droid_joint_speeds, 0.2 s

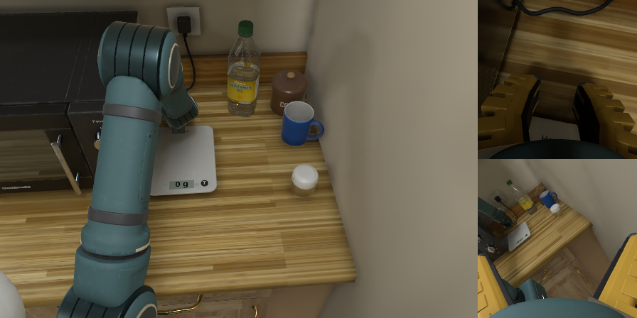R joints 13 -9 1 144 71 64 67, 353 -99 315, 29 94 -20, 86 -34 -38, 87. L joints 64 23 -16 109 42 -19 149, 135 770 53, -10 69 -71, 99 7 -8, 33. Torso joints 145. Camera 212 -19 822, 8 62 -78, 100 -9 3

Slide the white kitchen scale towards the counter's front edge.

[0.00, 0.00, 0.00, 0.00, 0.00, 0.00, 0.00, 0.00, 0.15, 0.20, 0.14, -0.11, -0.16, -0.08, 0.17, 0.65, 0.000]
